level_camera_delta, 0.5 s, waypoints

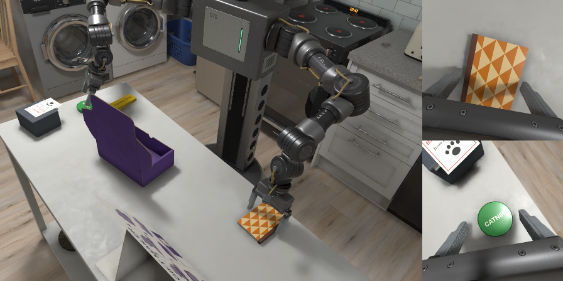R -467 855 1246, -41 90 -16, -37 0 93, 96. L 244 894 686, -16 98 -14, -68 0 74, 110. Camera 918, 5 65 76, 100 -8 0

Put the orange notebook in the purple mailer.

R500500500 L500509500500500500493
